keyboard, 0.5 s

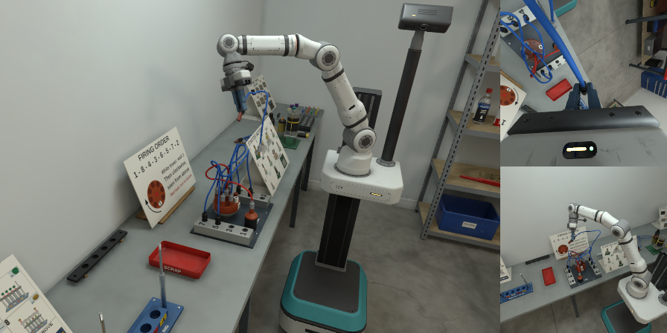R -7 393 1234, 28 89 -36, 70 -45 -55, 13. Base. Camera 1716, 3 45 89, 100 -6 0

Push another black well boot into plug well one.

> x13
